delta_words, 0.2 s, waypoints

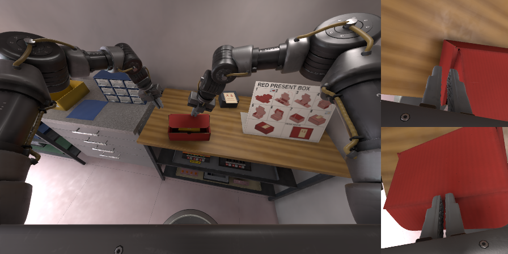R 19 436 453, -29 93 22, 95 31 -4, 5. L -168 464 541, 30 95 6, 95 -30 -5, 10. Base. Head 0 50. Camera 623, 0 77 64, 100 0 0

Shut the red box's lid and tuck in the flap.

R down 1 away 1 tipaway 0 open 3 L left 1 up 1 away 2 tipnear 1 open 3 B500500500
